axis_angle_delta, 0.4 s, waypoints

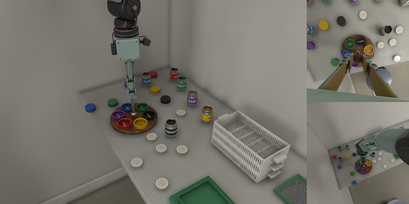R 754 226 153, 0 0 -100, -38 -93 0, 32. Camera 406 -578 694, 40 72 -57, 86 -50 -3

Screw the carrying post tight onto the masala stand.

position: 0.0 0.0 0.0; rotation: 0.00 0.00 -1.00 38.8; gripper: 0.0
